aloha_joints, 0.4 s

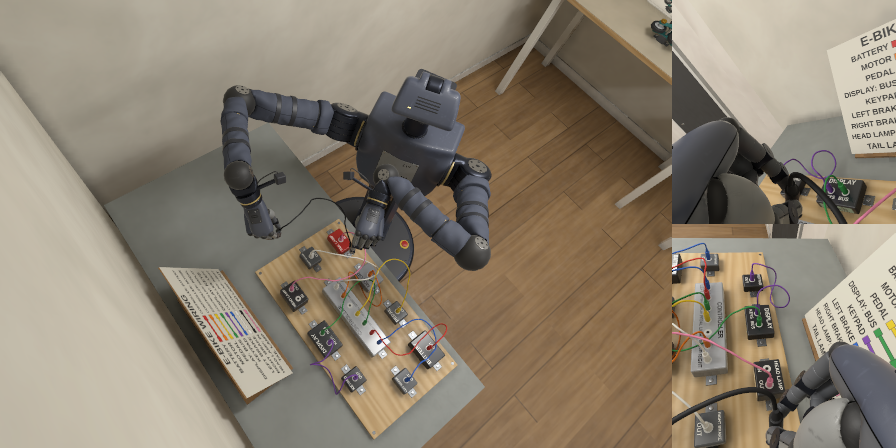R joints 122 61 -104 94 125 -75 13, 496 -235 283, -37 26 -89, 84 51 -20, 0, tips 14 36 124, 16 58 126, 7 44 65, -10 41 58, -20 38 54. L joints 109 12 -82 125 54 -115 114, 446 -18 280, 42 -4 -90, -89 -19 -41, 0, tips 15 -38 124, 17 -59 125, 6 -45 62, -10 -42 57, -20 -38 54. Torso joints 645. Base. Camera 982 6 1448, -44 -8 -89, -40 91 12
[1.899, 0.209, -1.438, 2.188, 0.945, -2.010, 1.990, 0.00, 0.015, -0.038, 0.124, 0.017, -0.059, 0.125, 0.006, -0.045, 0.062, -0.010, -0.042, 0.057, -0.020, -0.038, 0.054, 2.127, 1.056, -1.808, 1.642, 2.188, -1.307, 0.220, 0.00, 0.014, 0.036, 0.124, 0.016, 0.058, 0.126, 0.007, 0.044, 0.065, -0.010, 0.041, 0.058, -0.020, 0.038, 0.054, 0.645, 0.000, 0.000, 0.000]

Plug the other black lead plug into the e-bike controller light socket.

[1.900, 0.202, -1.438, 2.184, 0.946, -2.014, 1.992, 0.00, 0.019, -0.064, 0.113, 0.021, -0.032, 0.112, 0.006, -0.045, 0.062, -0.010, -0.042, 0.056, -0.019, -0.038, 0.054, 2.128, 1.064, -1.808, 1.647, 2.187, -1.307, 0.220, 0.00, 0.018, 0.062, 0.113, 0.021, 0.033, 0.115, 0.007, 0.044, 0.065, -0.010, 0.041, 0.058, -0.020, 0.039, 0.055, 0.645, -0.006, 0.000, 0.121]
